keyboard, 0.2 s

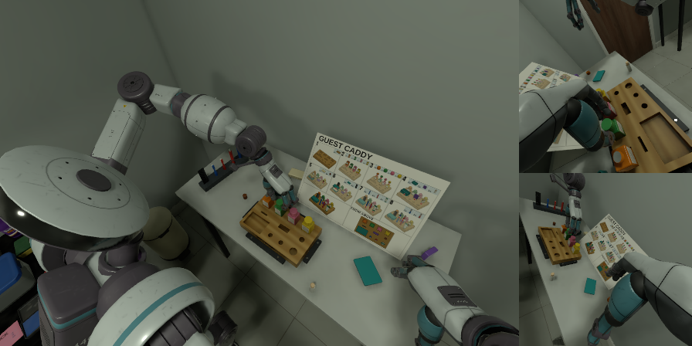R 234 570 108, -1 100 0, 10 0 99, 119, tips 21 -14 152, 30 130 154, 6 130 155. L -21 721 496, -1 100 0, -77 -1 64, 36, tips 21 -30 153, 34 -86 155, 9 -86 154. Camera 1634, -10 74 66, 99 13 0

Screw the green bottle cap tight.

L> q10
